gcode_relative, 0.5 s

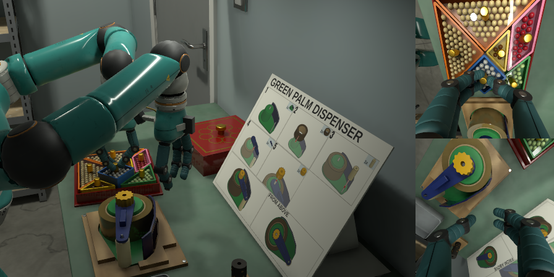R 540 -181 132, -1 -1 -100, 46 89 -1, 30, tips 0 -24 145, 12 23 147, -12 23 147. L 408 8 73, -10 0 -100, 99 10 -10, 2, tips 0 11 145, 12 -8 147, -12 -8 147. Base. Camera 535 -1021 603, 8 90 -42, 100 -9 -1

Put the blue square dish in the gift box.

T1 G91 G1 X0.0 Y0.0 Z0.0 A0.0 B0.0 C0.0 S30.6
T2 G91 G1 X0.1 Y0.2 Z-15.3 A0.0 B0.0 C0.0 S0.0
